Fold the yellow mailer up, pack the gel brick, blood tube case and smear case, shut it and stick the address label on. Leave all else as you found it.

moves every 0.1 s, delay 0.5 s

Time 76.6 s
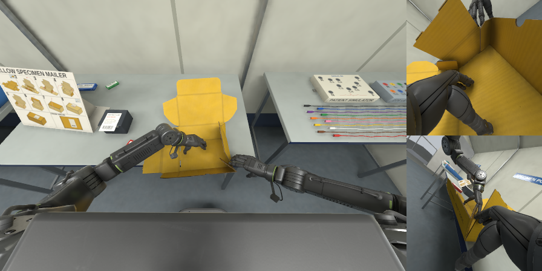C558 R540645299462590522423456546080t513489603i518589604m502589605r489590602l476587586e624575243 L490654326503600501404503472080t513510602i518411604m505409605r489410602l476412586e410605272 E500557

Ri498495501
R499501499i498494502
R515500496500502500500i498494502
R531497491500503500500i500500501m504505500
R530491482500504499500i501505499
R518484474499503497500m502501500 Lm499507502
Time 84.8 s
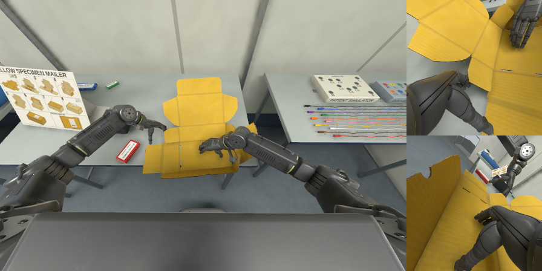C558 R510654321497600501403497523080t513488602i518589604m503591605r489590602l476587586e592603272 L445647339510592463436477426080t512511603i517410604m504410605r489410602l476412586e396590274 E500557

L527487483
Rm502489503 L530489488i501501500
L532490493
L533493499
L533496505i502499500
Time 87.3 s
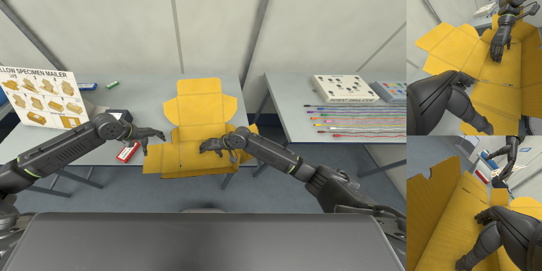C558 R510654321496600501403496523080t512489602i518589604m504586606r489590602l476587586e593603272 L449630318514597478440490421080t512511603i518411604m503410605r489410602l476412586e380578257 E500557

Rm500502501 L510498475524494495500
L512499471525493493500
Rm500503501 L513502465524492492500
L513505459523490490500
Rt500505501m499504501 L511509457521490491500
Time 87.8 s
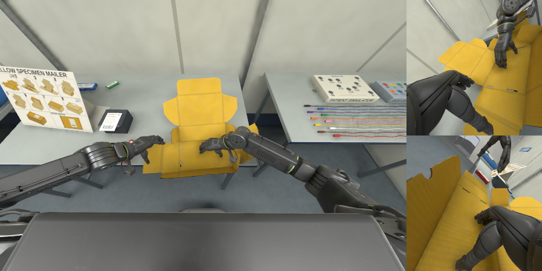C557 R510654321496600501403496523080t512489602i518589604m504586605r489590602l476587586e593603272 L452629311518597513448520417080t512511603i518411604m503410606r489410602l476412586e375569244 E500557

Rm499505501 L510513461519491492500
L510520468515494495500
Rm499506500 L514534484510500497500e616538430
Rm500506500 L519546502505506498500e579539481
Rt502504501m500506499 L516536519503508498500e527534517
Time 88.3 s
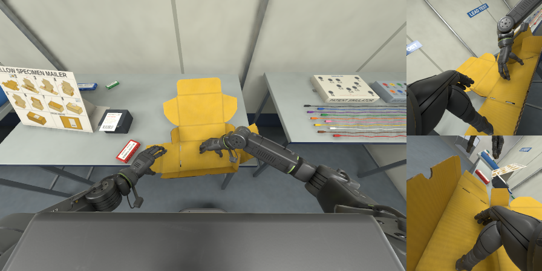C558 R510654321496600501403496523080t512490602i518589604m504586606r489590602l476587586e593603272 L458628299527585545460552424080t512511603i518411604m503410606r489410602l476412586e379579221 E500557

L510516529
L503497533
Rt502504501m500502500 L501489534
L502487534
Rm500501500 L505489535
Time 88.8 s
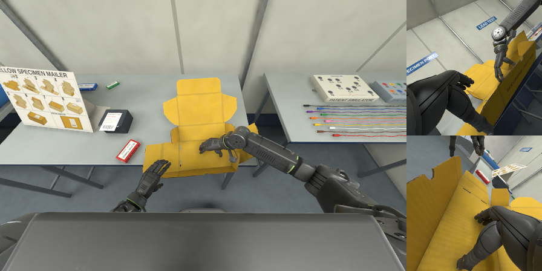C557 R510654321497600501403496523080t511491602i518589604m503590606r489590602l476587586e592603273 L463639291531574560466567434080t512511603i518411604m503410606r489410602l476412586e419596184 E500557

L511490533
Rt502504501 L516492531
Rm500501500 L523492525t501497501e480505553
Rm500500501 L528493520e490508546
L532494511t502496502
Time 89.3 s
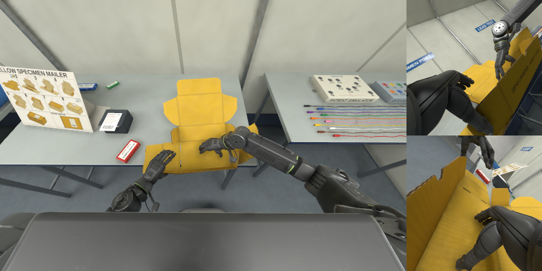C557 R510654321497600501403497523080t512490602i518589604m503592605r489590602l476587586e592603273 L465638303534573559465568436080t512511603i518411604m503410606r489410602l476412586e410603199 E500557

Rt502504501 L534495504
Rt502504501m500499500 L535498495
L533500490
Rm499499500 L525502490t503497501
hold
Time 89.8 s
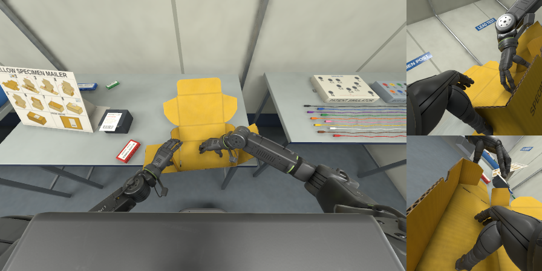C558 R510654321497600501403497523080t512490602i518589604m504591605r489590602l476587586e592603273 L473635314533573559465568436080t511512603i518411604m503410606r489410602l476412586e399604220 E500557

hold
Rm499498501 L502500499t502500500
Lt502501500
Lt502502499
Rm499498502
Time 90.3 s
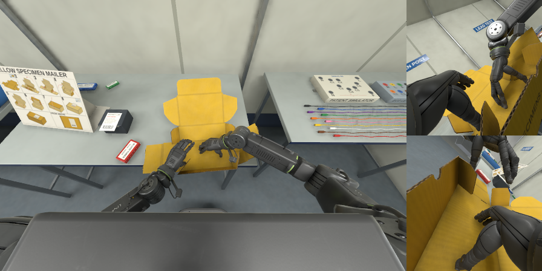C558 R510654321497600501403497523080t513489602i518589604m504591605r489590602l476587586e592603273 L485634312533573559465568436080t512509604i518411604m503410606r489410602l476412586e404610225 E500557

hold
Rt503504501m499497502 Lt503501500
hold
hold
L486496504t501499500
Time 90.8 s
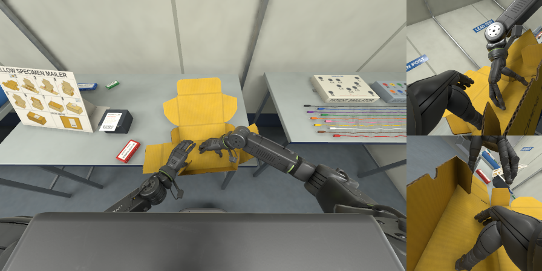C558 R510654321497600501403497522080t512489602i518589604m503591605r489590602l476587586e592603273 L486634311534573559465568436080t513509604i518411604m503410606r489410602l476412586e405610224 E500557

Rm499497501 L472491505t500499500
L456485496t499500499e466469488
Rm499496501 L450483483
L458490474502499499500t499501500
L469499473504499498500t499502500
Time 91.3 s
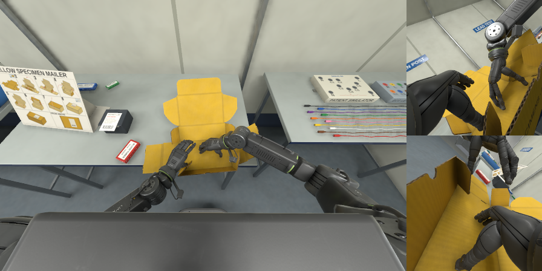C558 R510654321497600501403496522080t513489602i518589604m503591605r489590602l476587586e592603273 L486634311534573559465568436080t515510603i518411604m503410606r489410602l476412586e405610224 E500557

L478510474505499497500
L479518472505498498500t499501500
L476528464506497498500e622507421
L472535455508496496500e603495444
Rm500496501 L474539454512494494500e576491466
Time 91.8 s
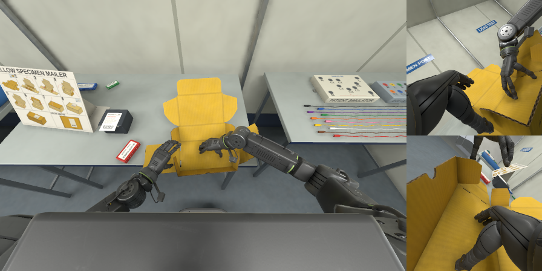C558 R510654321497600501403496522080t513489602i518589604m503590605r489590602l476587586e593603272 L470629307534572560465569437080t514509603i518411604m503410606r489410602l476412586e395600217 E500557

Rm500495501 L479543459513490494500e553495483
L489548469513484495500e545503498
L498553479511480497500e543511509
Rm500495501 L506556485510477497500e541517519
L509558490510477497500e535523528
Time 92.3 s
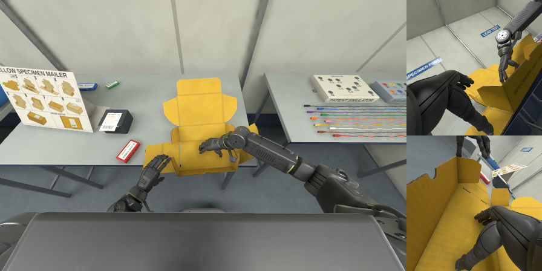C557 R509654321497600501403497522080t512490602i518589604m503591605r489590602l476587586e592603273 L461638294536565567470576442080t512511603i518411604m503410606r489410602l476412586e430603186 E500557

Rm500494501 L509555501511480497500e521530540
L508549514512484498500e508535550
Rt504504501 L505534517509490499500e500528542
L502519513e498517527
L500508505501498500500e498506510
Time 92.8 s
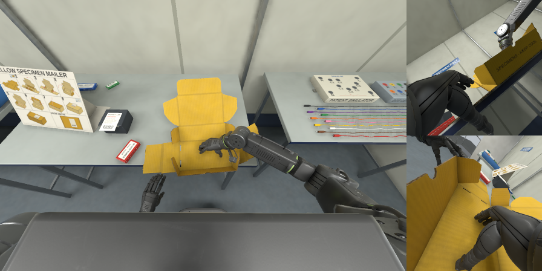C557 R510654321497600501403497522080t512489602i518589604m503591605r489590602l476587586e592603273 L457657283522550584487587452080t512511603i518411604m503410606r489410602l476412586e451604184 E500557

hold
Rm499493501 L500501500
hold
hold
Rm500493502
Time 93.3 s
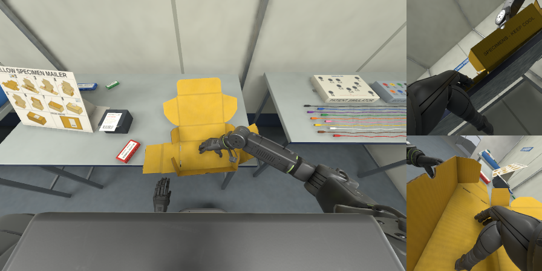C558 R510654321497600501403497522080t513489602i518589604m504590605r489590602l476587586e592603273 L459672287508538592498593462080t512511603i518411604m503410606r489410602l476412586e456615199 E500557

hold
hold
hold
hold
Rm499492502
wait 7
L499500508e495503504
Rm500491501 L498500516e490505508
L497500523e485507511
L497499524e483506510
L496490517497503501500e478500497
L496480508494506501500e471491482
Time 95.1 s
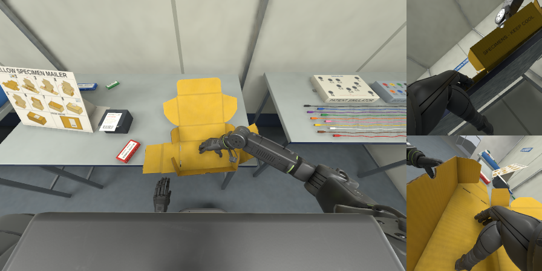C557 R510654321497600501403497522080t513489602i518589604m503590605r489590602l476587586e592603273 L459672287508538592498592462080t512511603i518411604m503410606r489410602l476412586e455615200 E500557

L495474501490510502500e459483472
L496472497487514502500m500499499e449478472
L497473497486517503500e444477478
Rm500492502 L499474498485519503500e442476485
L501475499486519504500m499496499e442477493
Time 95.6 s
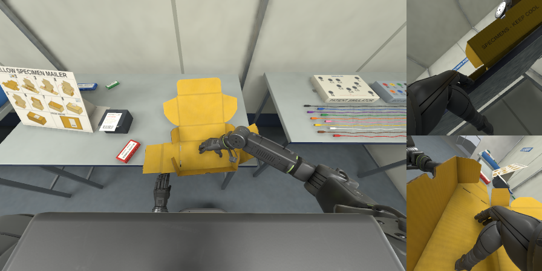C558 R510654321497600501403497522080t513489602i518589604m503590605r489590602l476587586e592603273 L458671294508538592497592462080t512511603i518411604m503410606r489410602l476412586e450617203 E500557

L503475501486519505500
L504476502486519506500m499495499
Rm499495502 L506476503486519507500m500496499
L508477504486519507500i501497499
Rm499496502 L510478505487518508500m501501500
